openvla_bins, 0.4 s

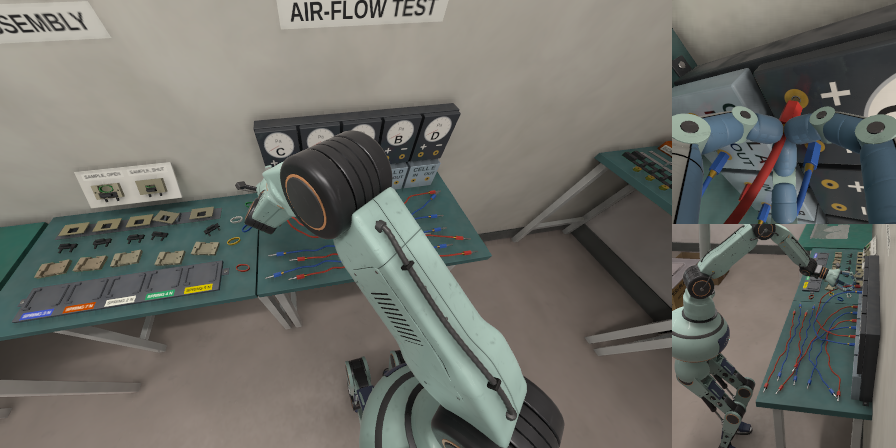R -205 -158 770, -10 -56 83, 73 -60 -32, 4, tips 0 -10 134, 8 5 135, -10 6 135. Base. Head -10 54. Camera 693, 0 -59 -81

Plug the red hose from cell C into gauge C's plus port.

128 128 128 128 128 128 0 128 132 126 123 125 125 130 127 125 128 128 128 128 128
